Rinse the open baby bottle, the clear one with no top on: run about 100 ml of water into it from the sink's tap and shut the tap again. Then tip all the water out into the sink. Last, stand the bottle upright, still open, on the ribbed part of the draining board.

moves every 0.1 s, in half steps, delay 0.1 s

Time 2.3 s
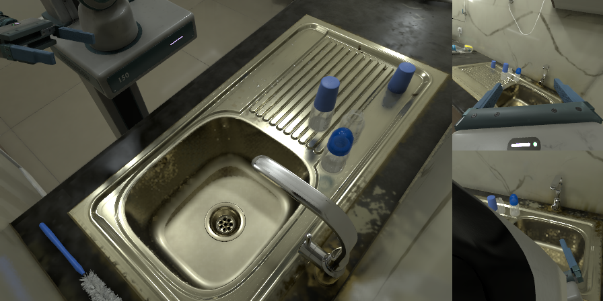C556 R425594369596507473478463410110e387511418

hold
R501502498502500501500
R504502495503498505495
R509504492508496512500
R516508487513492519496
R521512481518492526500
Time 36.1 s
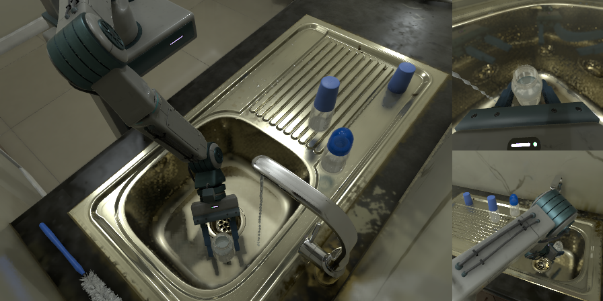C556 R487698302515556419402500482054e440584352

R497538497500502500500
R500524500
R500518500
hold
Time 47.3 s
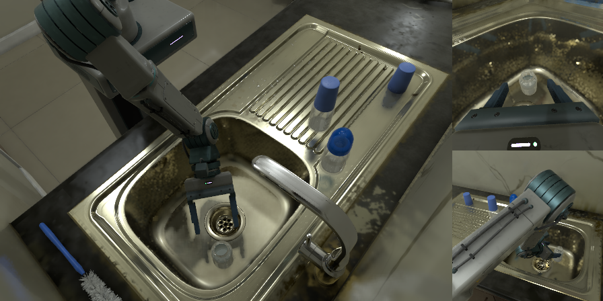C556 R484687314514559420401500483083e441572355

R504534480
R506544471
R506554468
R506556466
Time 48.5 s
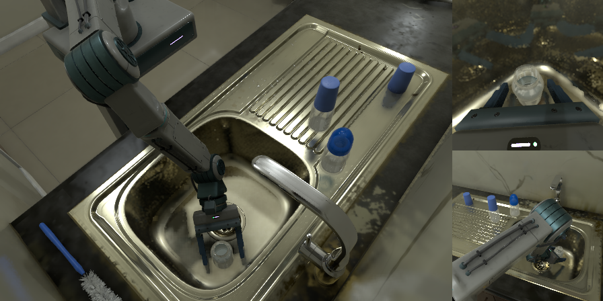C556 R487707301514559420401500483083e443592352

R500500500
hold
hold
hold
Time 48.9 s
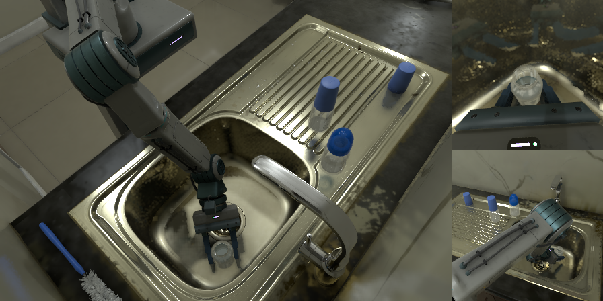C556 R487707301514559420401500483054e443592352

R500500500500500500493
hold
hold
R500488503
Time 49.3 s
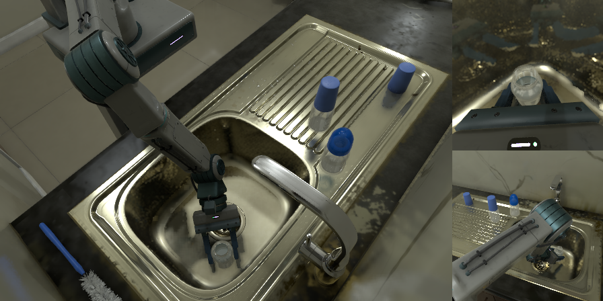C556 R487707301514559420401500483054e443592352

R499472507
R499444510499496504500
R498426514498492511504
R501434511493486523500
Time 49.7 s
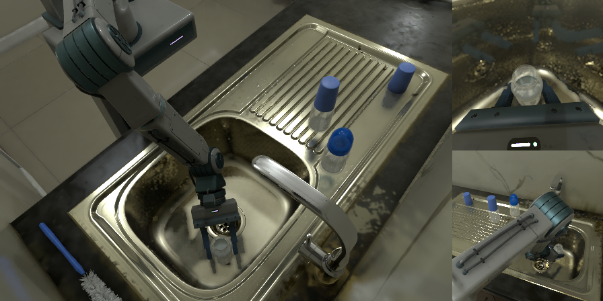C556 R486699303514559420402498481054e442587352

R505458510493478536500
R506470508490470549500
R508468509489464556500
R507466511488462561500
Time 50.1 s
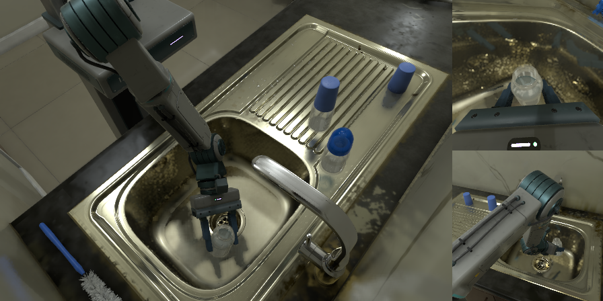C556 R487691305512558419409474468054e448575357

R508466509488462563500
R508466509488462566500
R508466509489462565500
R505468507490466560500e554474551
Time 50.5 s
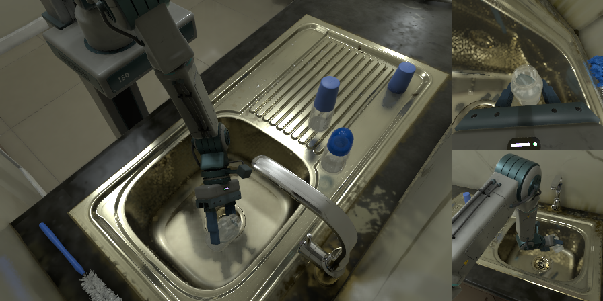C556 R489683307509555417449431449054e460567367

R500472506490472555500
R500476506490478549500
R497478503489482546500
R497478500491482545500
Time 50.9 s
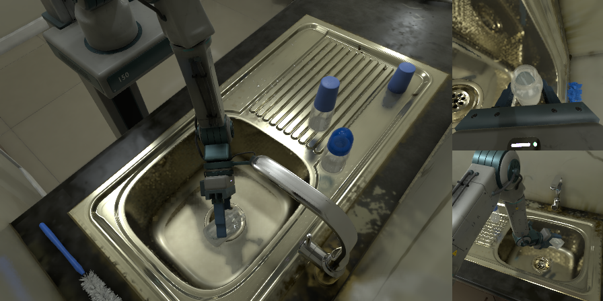C556 R489677308505552415490415448054e470563376

R497478503492484543500
R497480503493486542500
R497480503493486542500
R497480500495486543500
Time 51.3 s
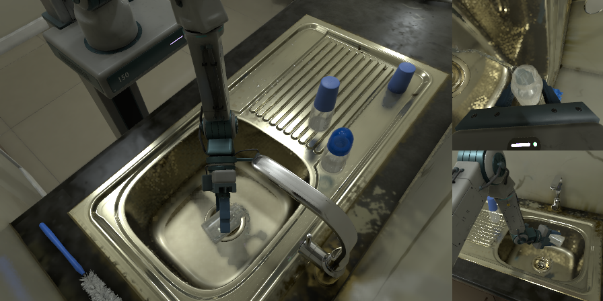C556 R488673309499548412523415453054e477562384

R496480502495486543500
R499476502493486544500
R499472502491486545500
R500468500489488546500
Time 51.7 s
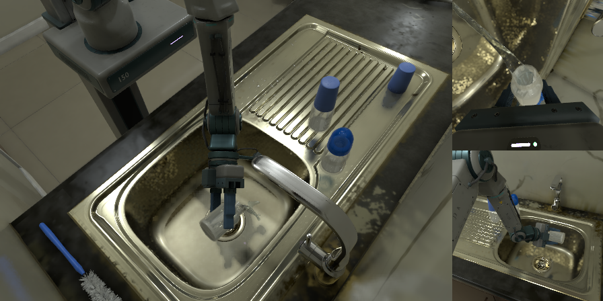C556 R488669309494543410554425461054e482561391

R498466499488488545500
R501462498487488546500
R501460498487490546500
R501462498488492548500
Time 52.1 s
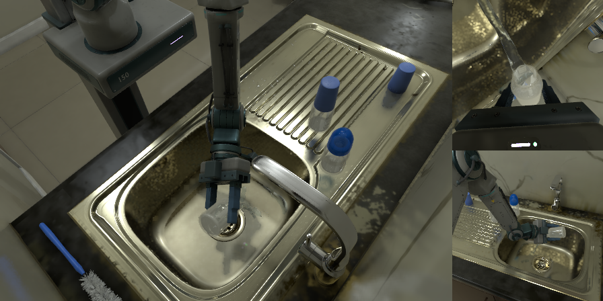C556 R488661309490532406579445473053e487562398

R500462497489494546500
R500468497489496541500
R500474500491496532500
R500482500493498523500
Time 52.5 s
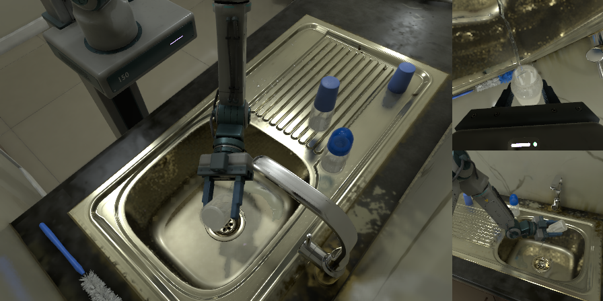C556 R488654308486520403594471481053e491564404

R498488499497500513500
R501496498499500507500
R500498500
hold
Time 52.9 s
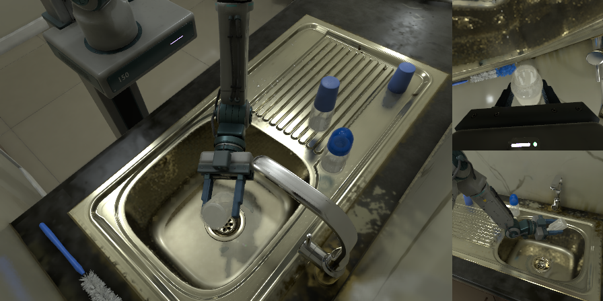C556 R488652308485517403596479482053e492564406

hold
hold
hold
hold
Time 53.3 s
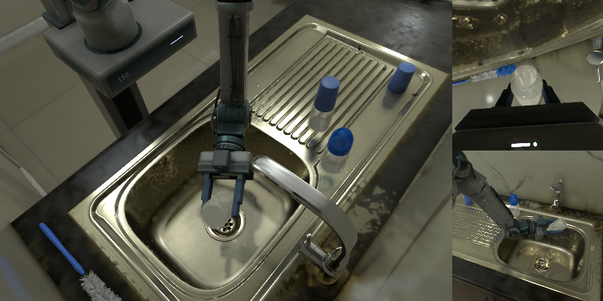C556 R488652308485517403596480482053e492564406

hold
R503500503500500494500
R505498507501498490500
R507494514502498483500
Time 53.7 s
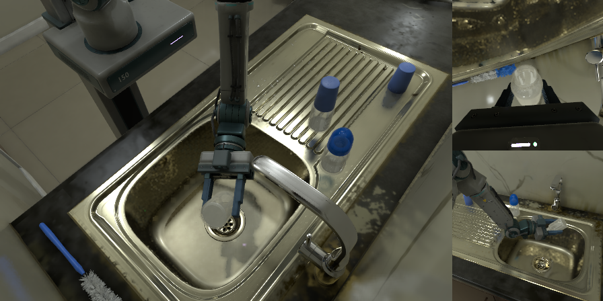C556 R488652308485517403596478482053e492564406

R510492519502498473500
R515492526503498463500
R518490531505498454500
R521486539508500444500
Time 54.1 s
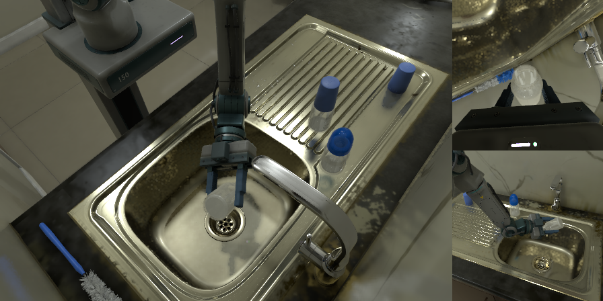C556 R491650313491522403589457483053e490559407

R525482548512502434500
R530480554515504424500
R534480561518506418500
R538478567523508415500
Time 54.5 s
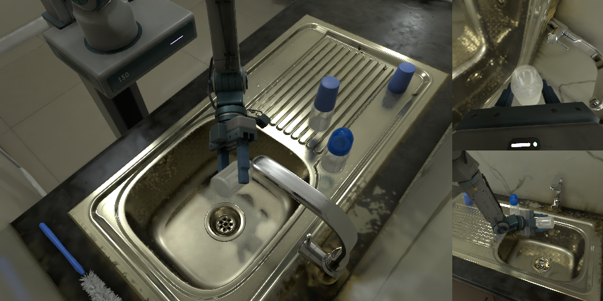C556 R497646324503532405556421475053e483547408

R541478572527510413500
R547480580533510412500
R555484587536510415500
R561488589538510422500
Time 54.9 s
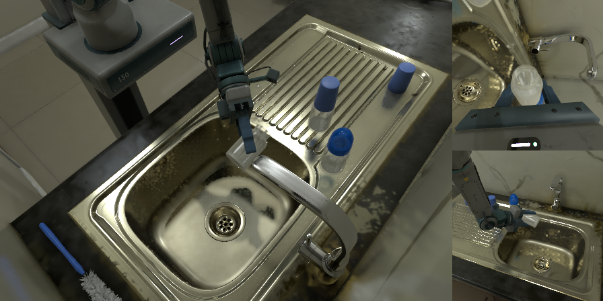C556 R506642340521544413498411455053e472534408

R562490590540508429500
R564494592542508436500
R562498593542508441500
R561502595541506449500
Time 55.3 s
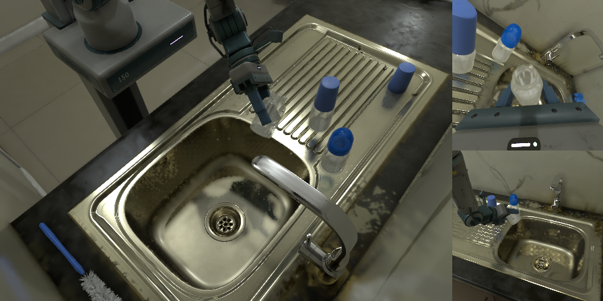C556 R519640359540552425455440434053e464528409

R559508598539506454500
R556512598540506460500
R554518594537506466500
R546530584533504473500
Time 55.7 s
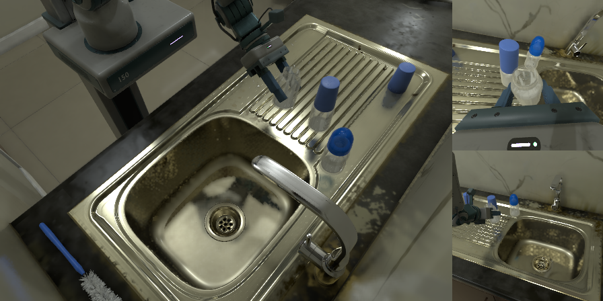C556 R531641380555557439438478425053e464527409

R538544572527502478500
R525558545517502486500
R511564520
R502554507e535544487
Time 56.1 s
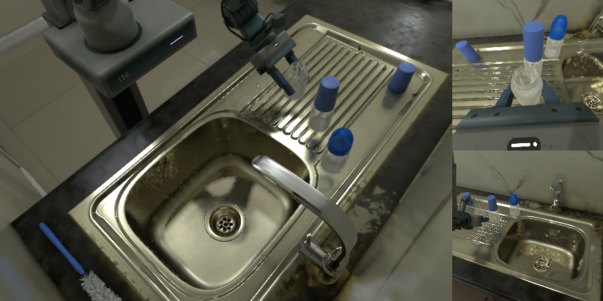C556 R538652393561559447435499424053e471535406

R499536502e524530494
R499522502e515520495
R500516500e511514493
R500510500e505508497
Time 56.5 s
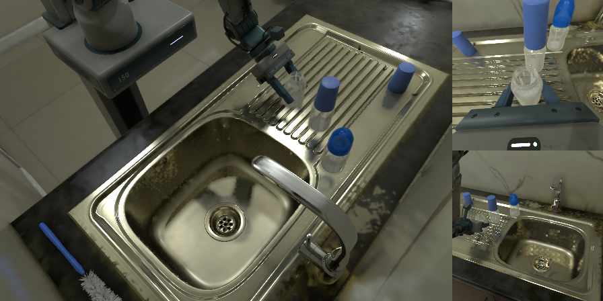C556 R538659393561559447435499424053e477542403

Re501502498
R498500499
hold
hold
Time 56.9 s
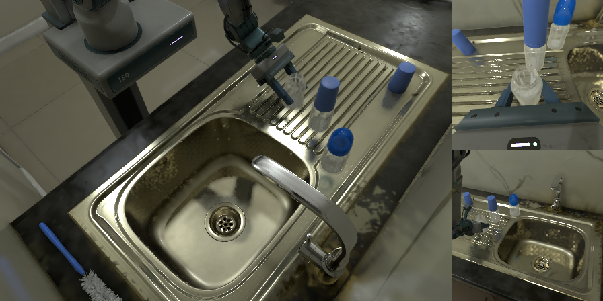C556 R538660393561559447435499424053e478544403

hold
R500500500500500500531
hold
hold
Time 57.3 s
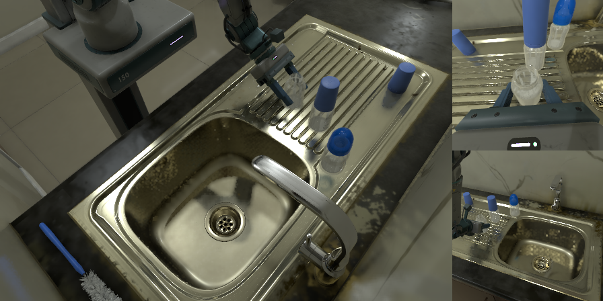C556 R538660393561559447435499424074e478544403

hold
R500498500
R497490503
R491480508
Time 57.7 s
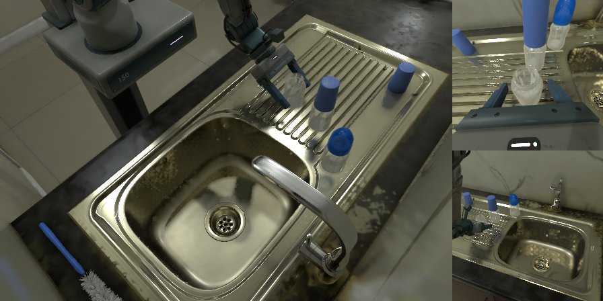C556 R538660393561559447435499424084e478544403

R480460517
R471440525
R465422531
R461416533
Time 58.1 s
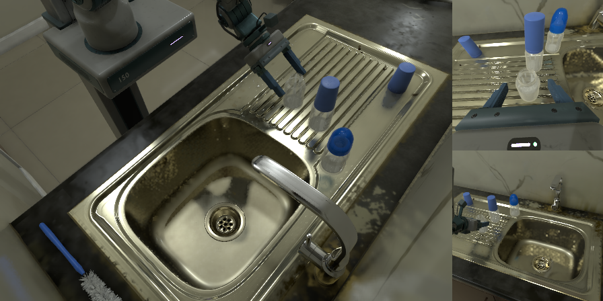C556 R533650397561559447435499424084e472536406

R461418533
R465426528
R476446522
R485466514
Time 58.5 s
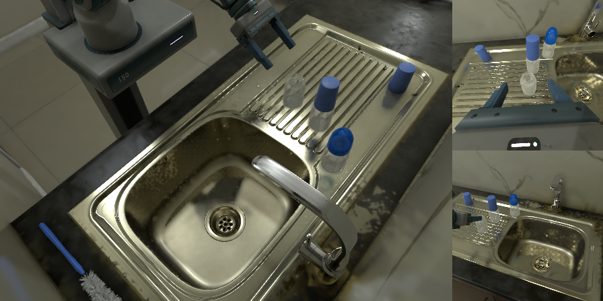C556 R526633404561559447435499424084e458521417

R493484508503500500500
hold
R498500499500500500500
hold
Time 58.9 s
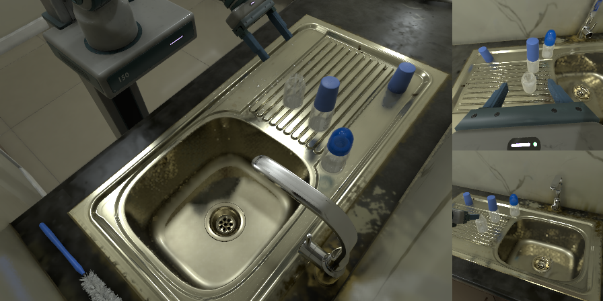C556 R524630405561559448435500424084e452517420

hold
hold
hold
hold
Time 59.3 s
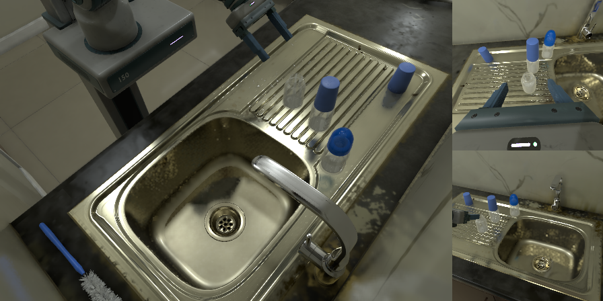C556 R524630405561559447435500424084e452517420

hold
hold
hold
hold
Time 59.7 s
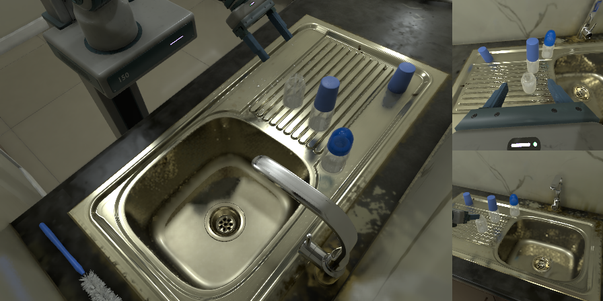C556 R524630405561559447435500424084e452517420

hold
hold
hold
hold
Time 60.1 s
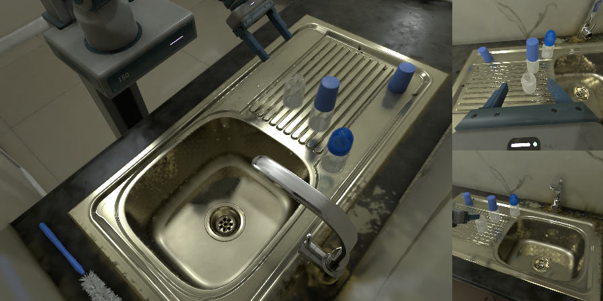C556 R524630405561559447435500424084e452517420

done
